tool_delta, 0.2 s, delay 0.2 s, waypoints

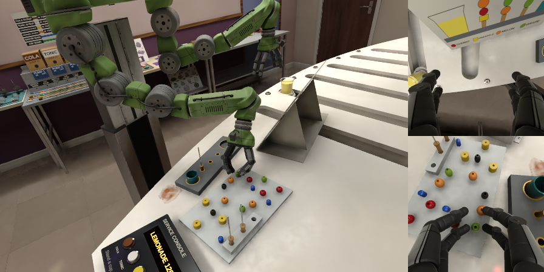R 39 551 631, -26 84 -48, -88 0 48, 24, tips 18 -21 146, 18 19 146, -18 19 146, -18 -20 146. L 258 354 1103, 0 100 0, -79 0 -62, 126, tips 18 74 147, 18 -74 147, -18 -74 147, -18 74 147. Base. Camera 595, -7 52 85, 99 14 0

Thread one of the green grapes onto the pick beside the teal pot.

R496500507500500500503t500500500i500502500m500502501r500499501 L500500500500500499500 B500500500
